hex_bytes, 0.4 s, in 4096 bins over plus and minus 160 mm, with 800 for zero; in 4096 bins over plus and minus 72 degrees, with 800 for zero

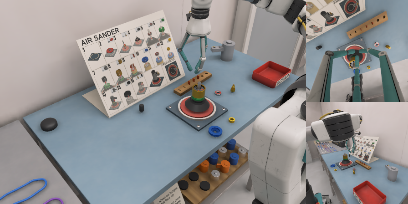R 152 562 912, 0 100 0, 98 0 -21, 16, tips 0 -14 199, 12 7 199, -12 7 200. Base. Camera 705, -1 62 79, 100 1 0

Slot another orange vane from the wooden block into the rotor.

A7D7B3A8E7F97F661BE97800800800800800800800800800800800800
